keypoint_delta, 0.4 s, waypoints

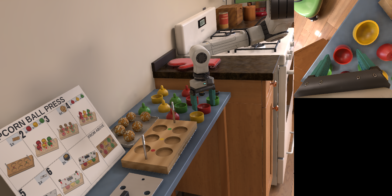R 175 563 1282, 0 100 1, -92 0 -39, 81. Base. Camera 598, -5 36 93, 99 14 0

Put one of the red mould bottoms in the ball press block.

R500508500463500484537500516 B500500500
